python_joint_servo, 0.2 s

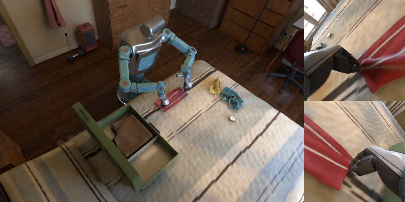R joints 86 37 -73 96 57 -82 54, 598 -171 56, -30 -1 -95, 95 4 -30, 0, tips 16 46 122, 21 55 124, 4 47 123. L joints 81 33 -70 102 43 -87 63, 593 130 56, -17 0 -98, -98 -1 17, 0, tips 13 -38 126, 22 -53 126, 3 -52 126. Torso joints 115. Base. Camera 1247 -972 1409, -43 44 -79, 64 76 7
right.servo_j([1.506, 0.653, -1.280, 1.678, 0.988, -1.436, 0.935])
right.gripper.move(0.000)
right.move_thumb(0.016, 0.046, 0.122)
right.move_index(0.021, 0.055, 0.124)
right.move_middle(0.004, 0.047, 0.123)
left.servo_j([1.414, 0.571, -1.220, 1.789, 0.759, -1.514, 1.106])
left.gripper.move(0.000)
left.move_thumb(0.013, -0.038, 0.126)
left.move_index(0.022, -0.053, 0.126)
left.move_middle(0.003, -0.052, 0.126)
torso.move(0.115)
base.move(0.000, 0.000, 0.000)

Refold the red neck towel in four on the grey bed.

right.servo_j([1.506, 0.652, -1.280, 1.677, 0.989, -1.436, 0.934])
right.move_thumb(0.015, 0.043, 0.123)
right.move_index(0.021, 0.058, 0.125)
right.move_middle(0.004, 0.049, 0.124)
left.move_thumb(0.016, -0.053, 0.122)
left.move_index(0.021, -0.046, 0.124)
left.move_middle(0.004, -0.046, 0.124)
base.move(0.000, 0.000, 0.001)
